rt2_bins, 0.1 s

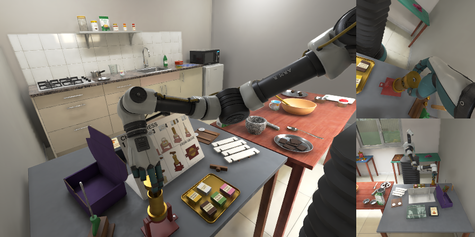R 440 -431 224, 0 0 -100, 14 99 0, 48, tips 15 14 124, 23 77 126, 6 77 126, -10 43 56, -22 42 51. Base. Camera 571 -54 594, -47 -78 -41, -84 53 -5

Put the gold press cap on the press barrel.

0 128 129 124 128 128 128 167 128 128 128 128 128 128 128 128 128 128 128 128 128 128 128 128 128 128
